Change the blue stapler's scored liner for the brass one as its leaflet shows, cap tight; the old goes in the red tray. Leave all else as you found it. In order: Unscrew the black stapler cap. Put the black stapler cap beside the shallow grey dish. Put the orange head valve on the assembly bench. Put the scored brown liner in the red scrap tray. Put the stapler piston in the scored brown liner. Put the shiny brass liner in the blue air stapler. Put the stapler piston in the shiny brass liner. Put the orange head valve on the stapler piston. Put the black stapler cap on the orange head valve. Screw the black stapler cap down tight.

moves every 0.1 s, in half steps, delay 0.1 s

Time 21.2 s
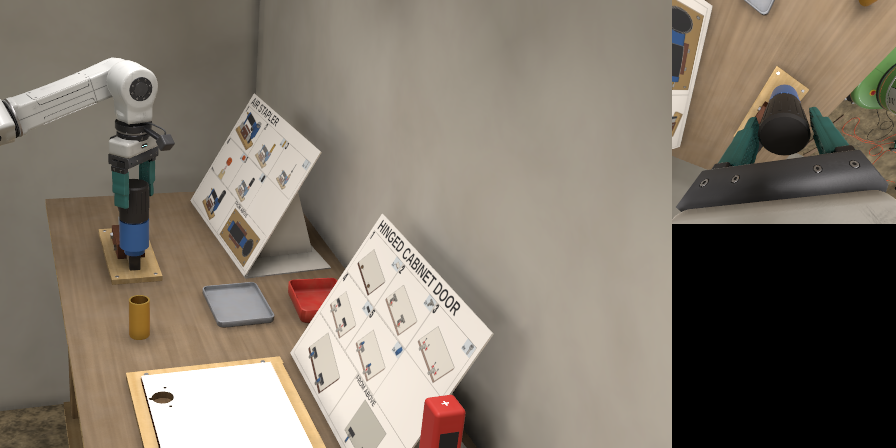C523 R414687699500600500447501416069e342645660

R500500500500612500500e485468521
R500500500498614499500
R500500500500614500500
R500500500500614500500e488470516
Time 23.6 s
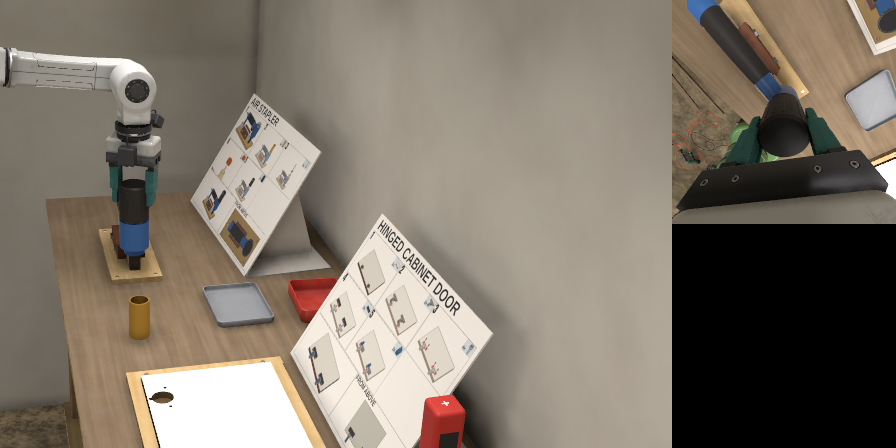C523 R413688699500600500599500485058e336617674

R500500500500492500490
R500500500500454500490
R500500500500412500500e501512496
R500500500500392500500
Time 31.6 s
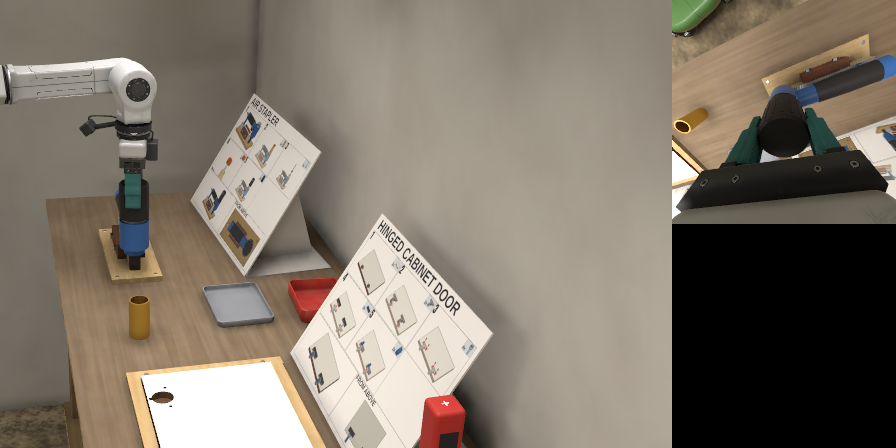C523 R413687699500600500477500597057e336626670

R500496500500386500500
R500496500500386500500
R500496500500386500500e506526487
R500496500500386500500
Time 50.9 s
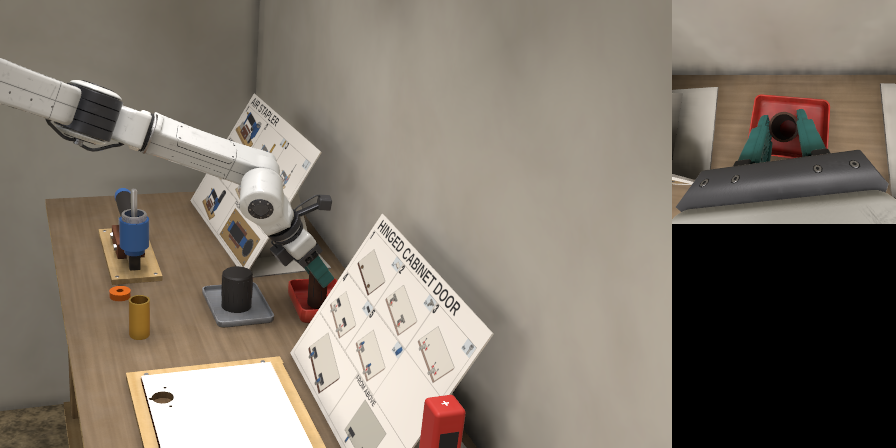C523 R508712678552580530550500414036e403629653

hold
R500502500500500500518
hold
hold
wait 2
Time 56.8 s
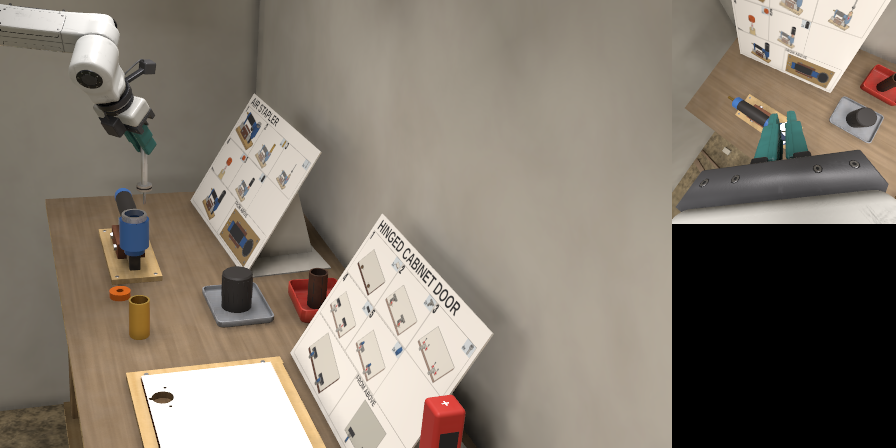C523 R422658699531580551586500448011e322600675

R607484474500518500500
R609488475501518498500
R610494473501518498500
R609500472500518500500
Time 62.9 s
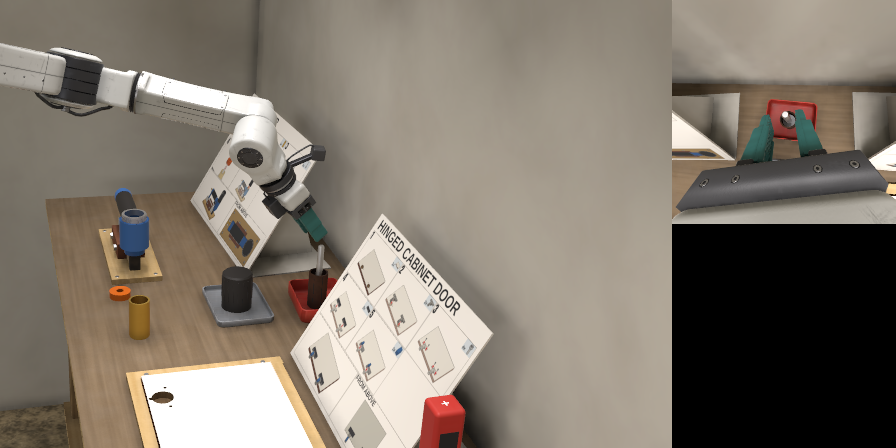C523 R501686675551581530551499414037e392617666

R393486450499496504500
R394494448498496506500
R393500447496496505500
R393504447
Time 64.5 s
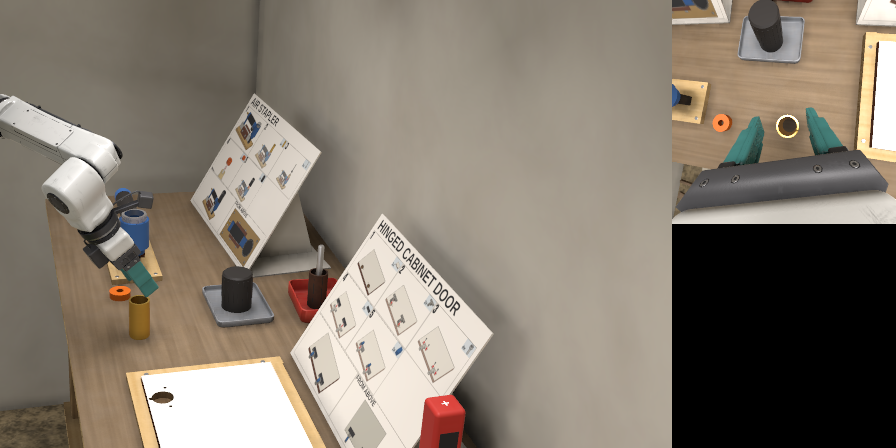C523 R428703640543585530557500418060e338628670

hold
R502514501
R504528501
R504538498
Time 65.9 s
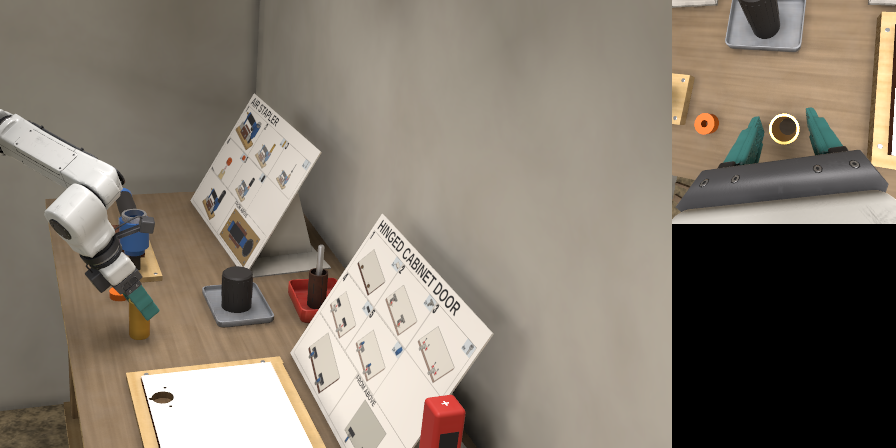C523 R429713640543585530557500418060e340633668

R500498500500500500460
R500498500500500500460
R500498500500500500463
hold
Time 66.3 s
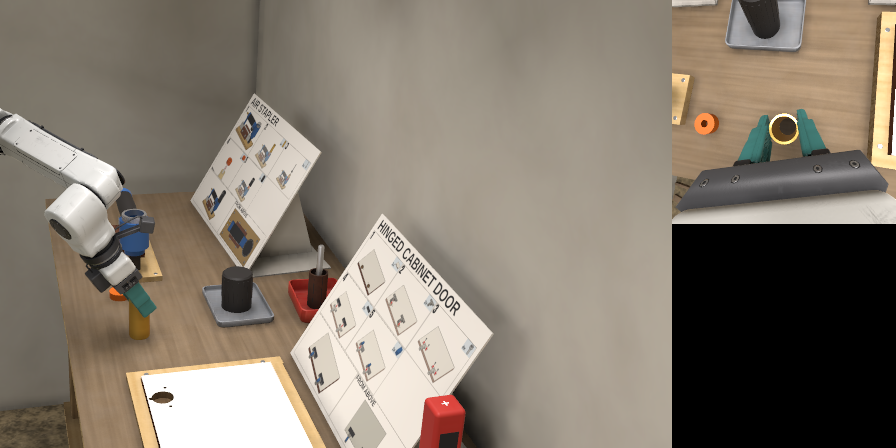C523 R429713640543585530557500418036e340633668

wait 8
R498478499e496494502
R499454502e493482508
R498428506e494466516
R497410513499498502500e493454520
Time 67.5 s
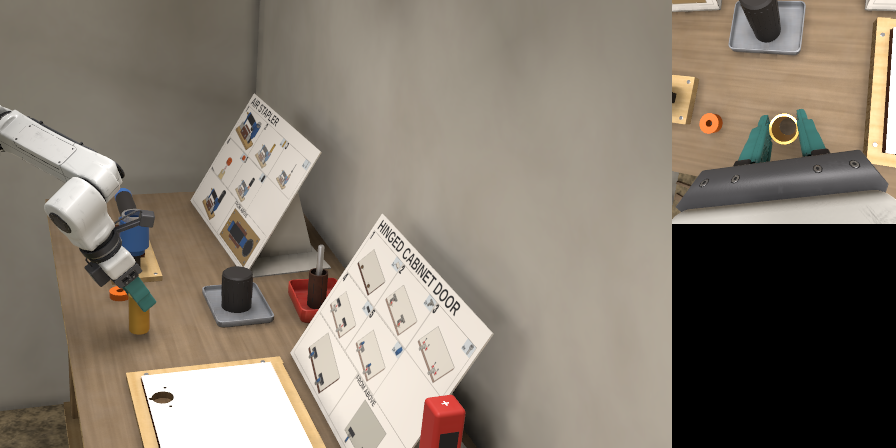C523 R429709640543585530557500418036e339631669

R493402526499494502500
R492404540500490503500
R489412556499488504500
R487420568496486505500
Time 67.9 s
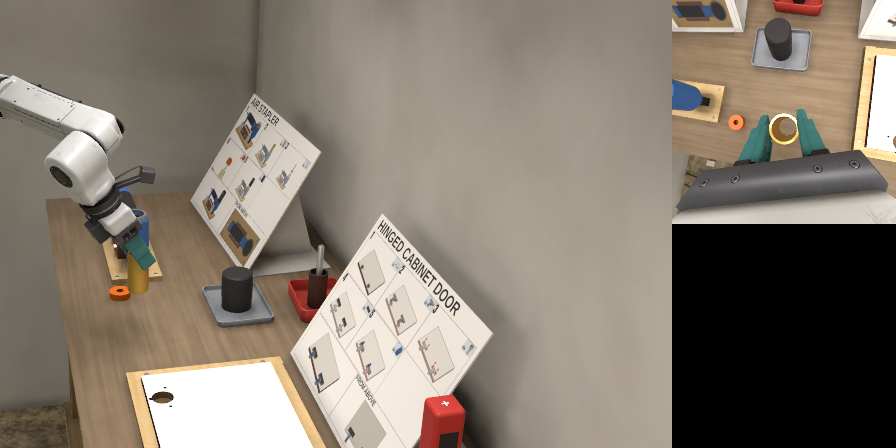C523 R427687647540586531561500421036e336616675

R483430578496484505500e464442508
R481442587496482505500
R480454594496480505500
R480464599493480505500
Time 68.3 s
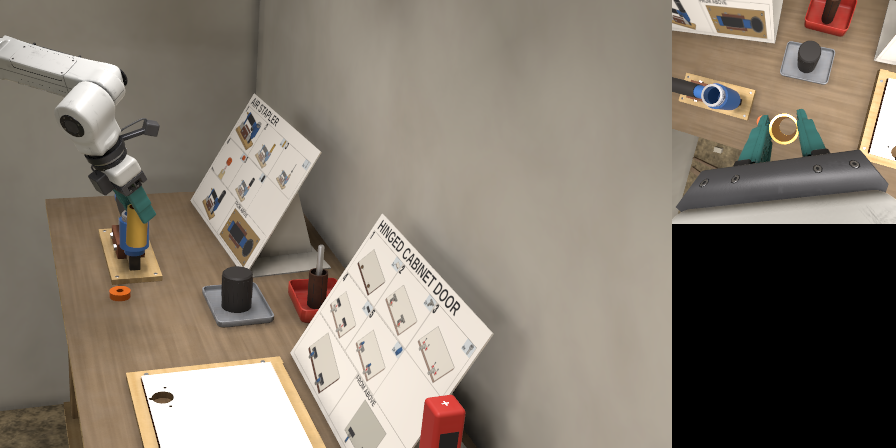C523 R424674664533589533570500429036e329604676

R479474601493480505500
R477482604495478503500e474502491
R478494602496478505500e479524490
R478508600493478505500e492524493
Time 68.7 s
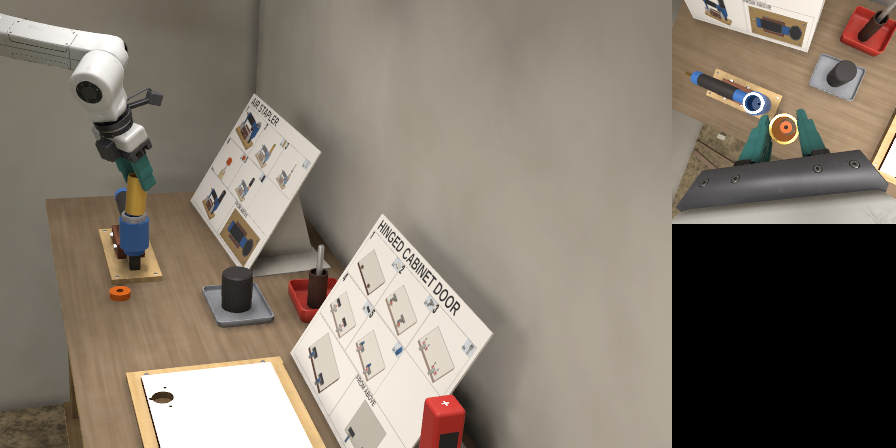C523 R420669685525591533581500441036e324603675

R480522591495482503500
R483534575497484503500
R489538543499490502500
R497534516
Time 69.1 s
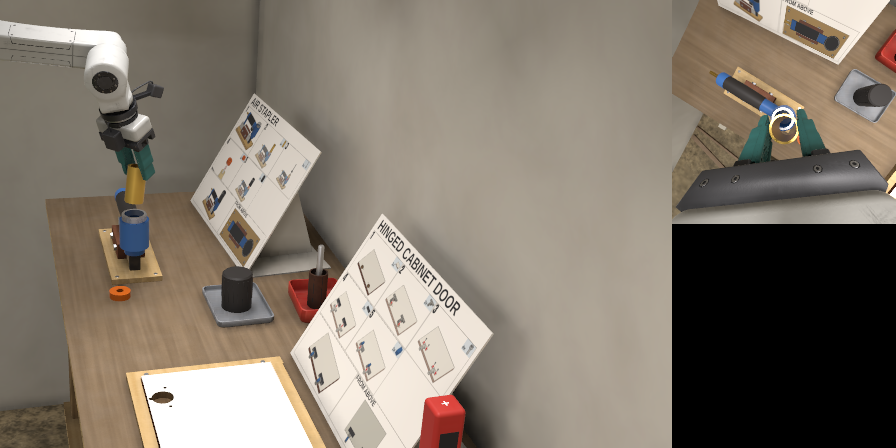C523 R416674701518593532587500450036e324606674

R499520502
hold
hold
hold
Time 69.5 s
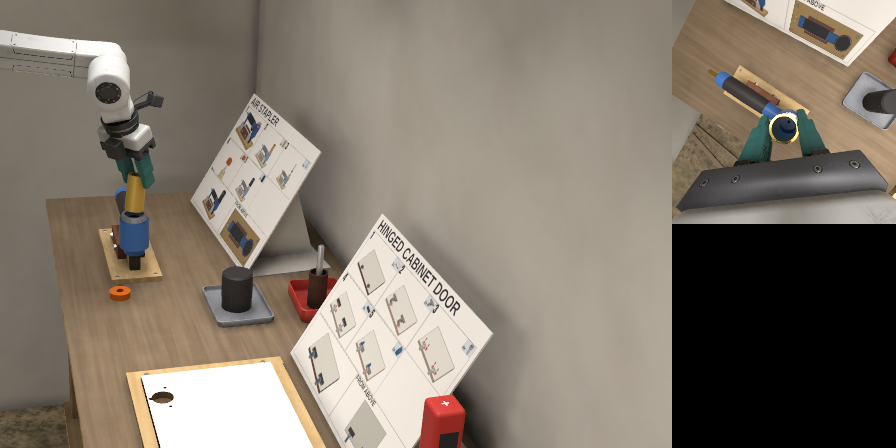C523 R416679703518593532588500452036e325608674

R500502497
R500508497
R500510497
R501508498
R501506498
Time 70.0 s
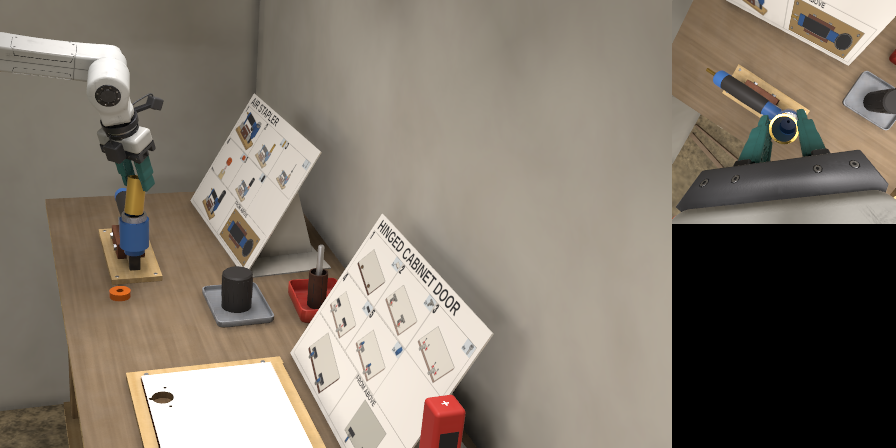C523 R416680703518593532588500452036e325609674

R502504501
R500502500503500500500
R498500499507500498500
R497502495512500495500
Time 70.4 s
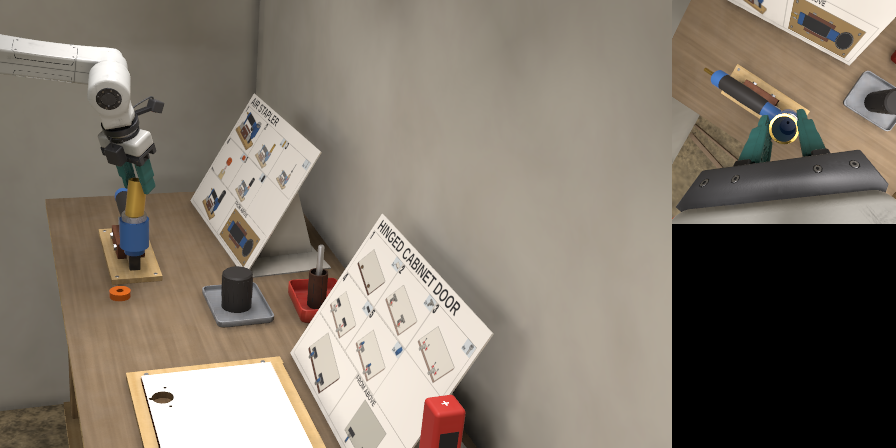C523 R416681703518593533588500452036e325610674

R495502493516500490500
R495504493516500490500
R495502493515500492500
R498502493510500495500
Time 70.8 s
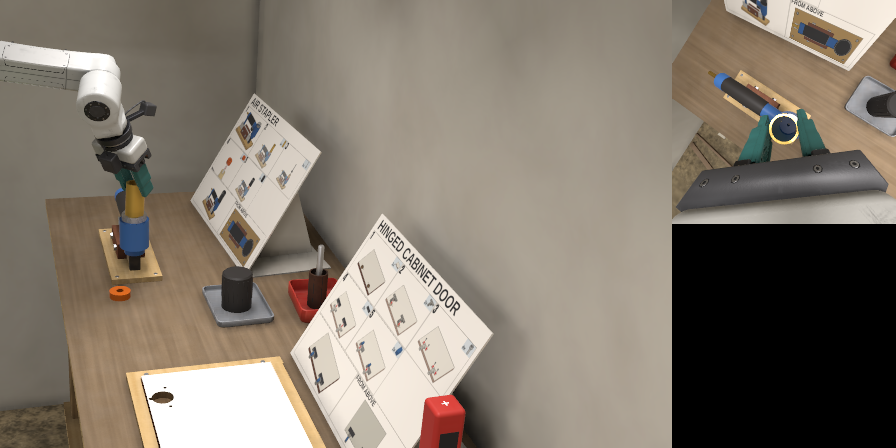C523 R415682702523587543588500452036e320613671

hold
hold
R500498500
hold
R500504500
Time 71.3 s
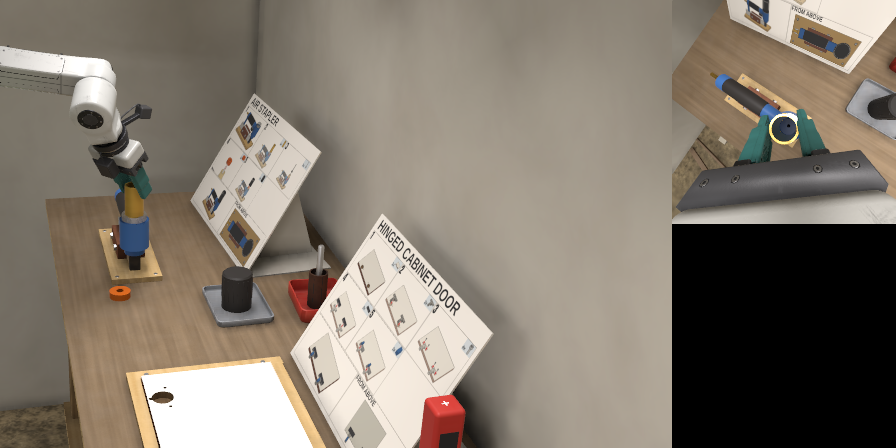C523 R415683701525586545588500452036e320613671

R500518500
R498530499
R498534499
R498530499
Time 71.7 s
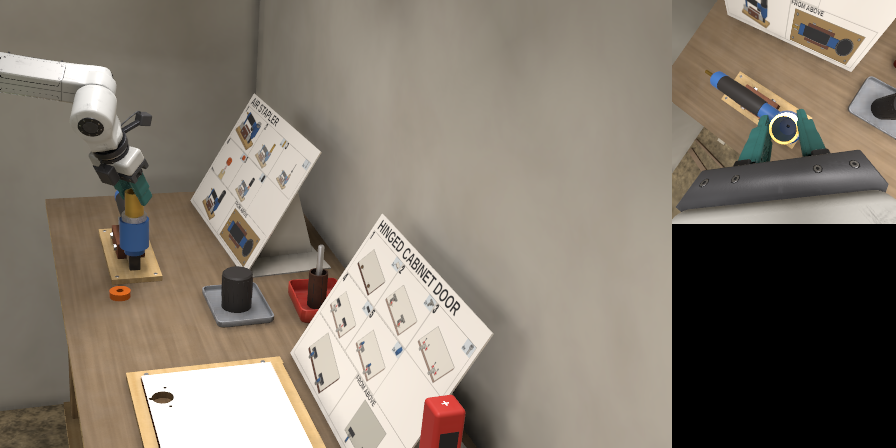C523 R415688701525586545588500452036e320616670

R501522498
R500512500
hold
hold
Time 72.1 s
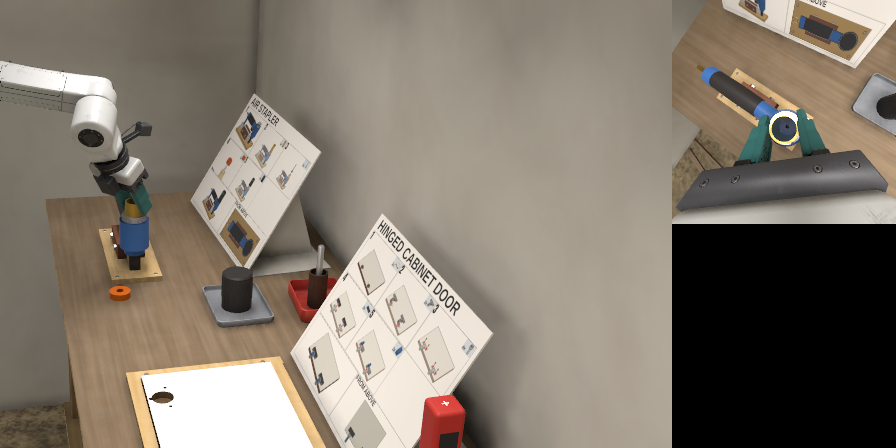C523 R415691701525585545588500452036e320618669

R500502500500500500518
hold
hold
hold
hold
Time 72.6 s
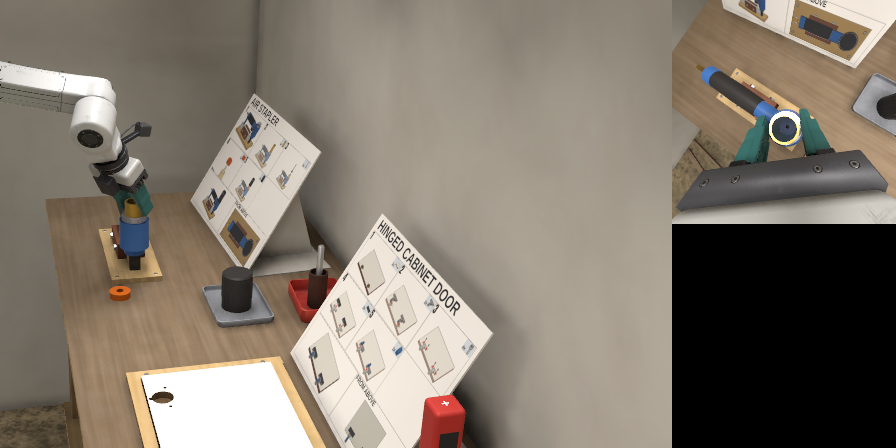C523 R415692701525585546588500452052e320618669

hold
R498496499
R498478499
R503456500500500500490
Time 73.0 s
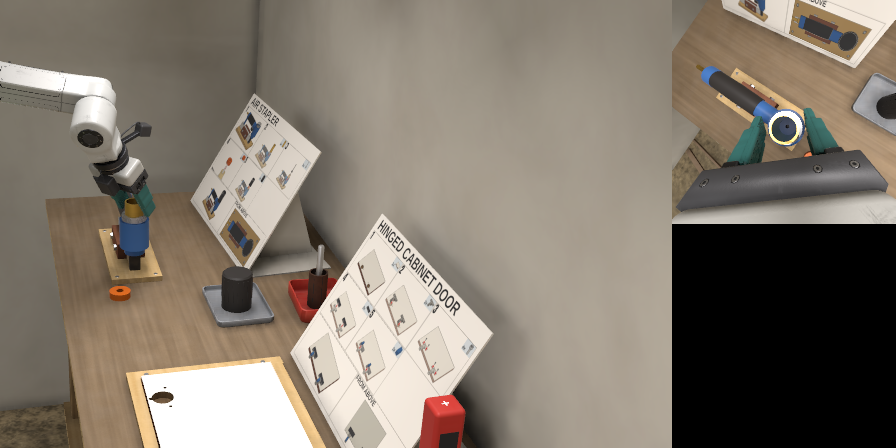C523 R415690701525586545588500452054e320617670

R518438497500502500500
R538432490501506498500
R564438484503512500500
R591452478503516500500
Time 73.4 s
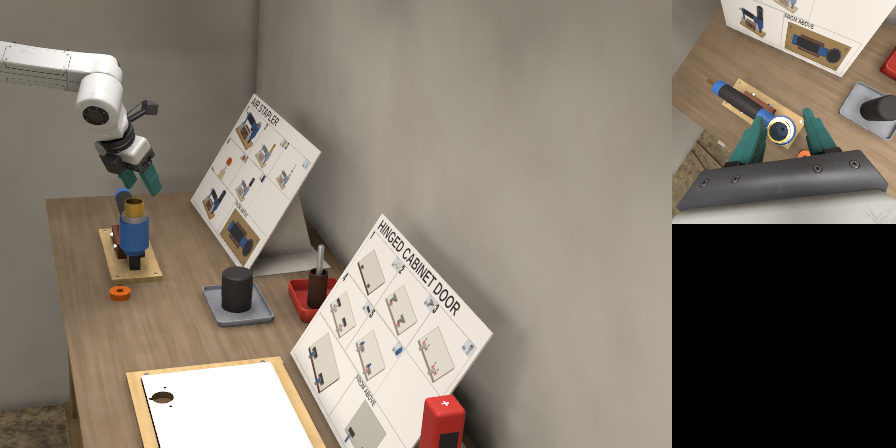C523 R422677699527585545585500448044e325610673

R606466475501518498500
R609476475503518497500
R610484473503518497500
R611488472503518497500
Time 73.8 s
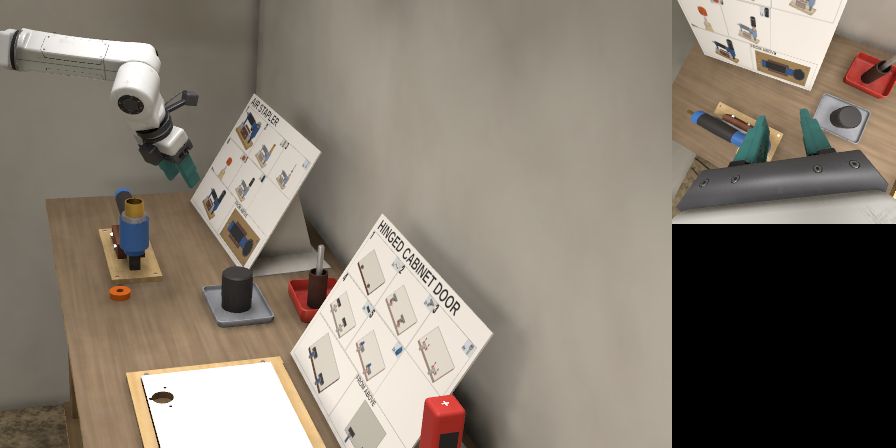C523 R444672694534584543578500438044e343609678

R611494472503518497500
R611498472503518497500
R611504472503520497500
R610506473503520497500
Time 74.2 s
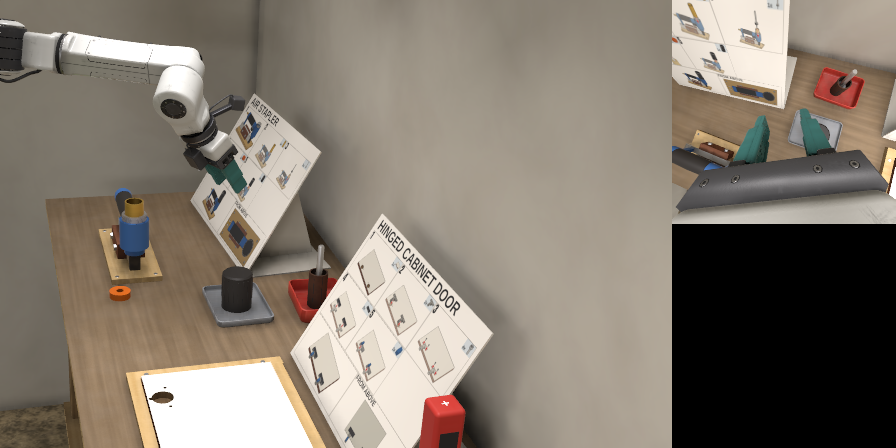C523 R465671689540583539570500429044e358609678

R610512473503518497500
R609516472503518497500
R607526474503518497500
R603532475503518497500
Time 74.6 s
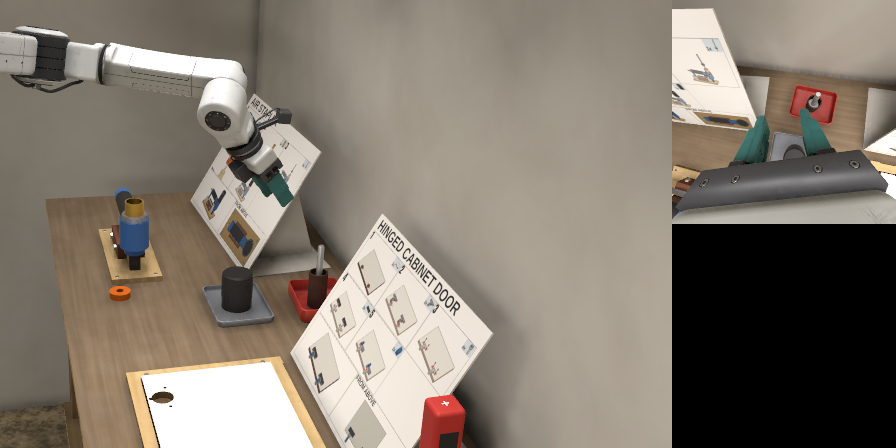C523 R488674683546582535560500420044e378611674

R595546476501516496500
R579556478501514496500
R550556488501510498500
R524544497
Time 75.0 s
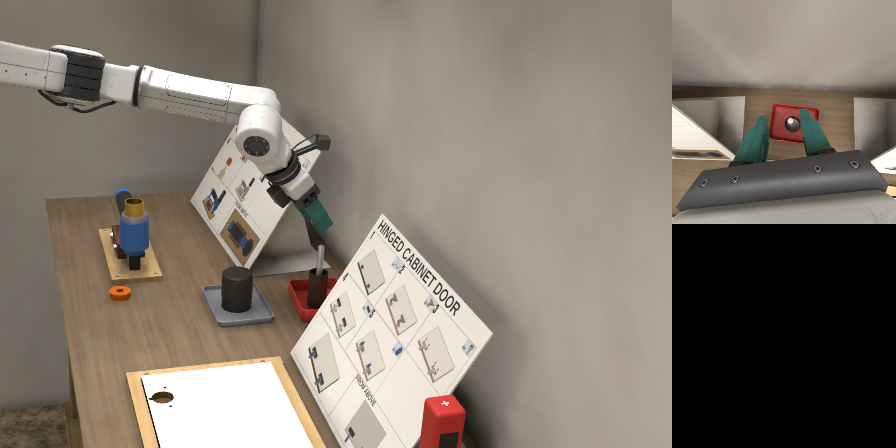C523 R507686678551581530551500414044e397617663

R507524501
R500508500501500498500
hold
hold
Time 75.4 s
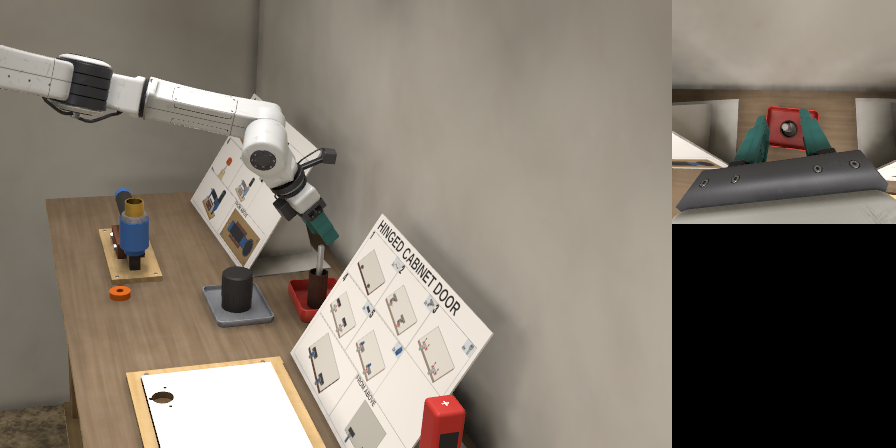C523 R508689678551580530550500413044e398619662

hold
R502512501
R502526504
R500534503
R500530503
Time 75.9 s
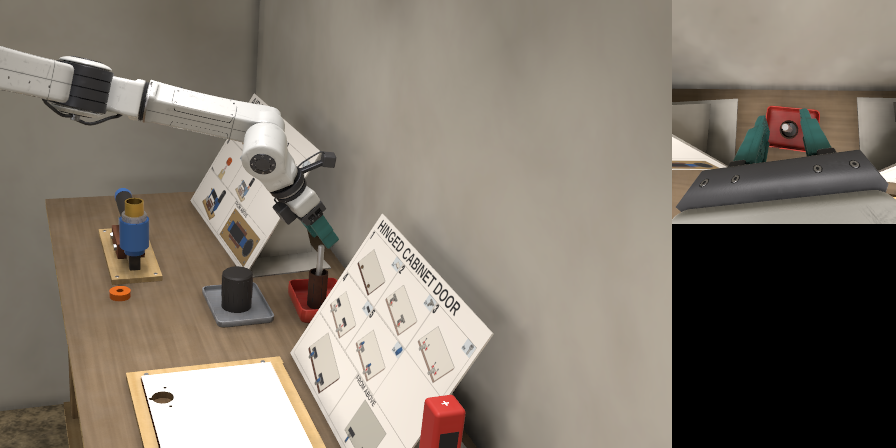C523 R508692678551580530550500413044e399621661

R500526500
R501520498
R500510500
hold
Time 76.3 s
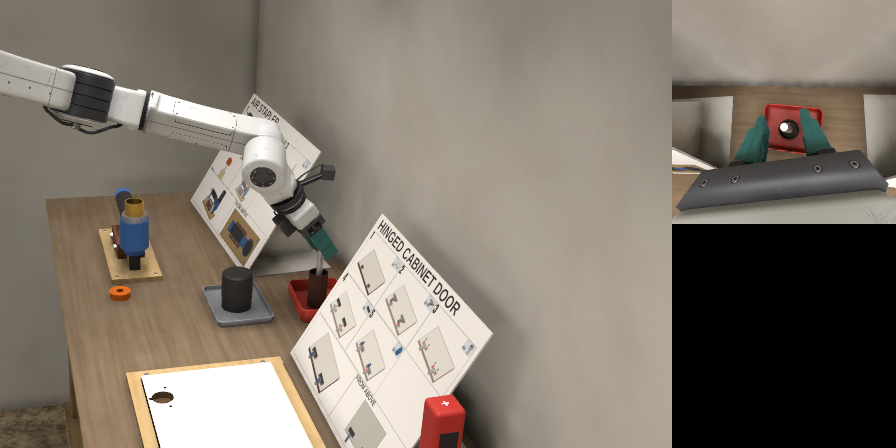C523 R508698678551580530550500413044e400624659

hold
R498498499500500500460
R498498499500500500460
R500498500500500500460
hold
R500500500500500500461
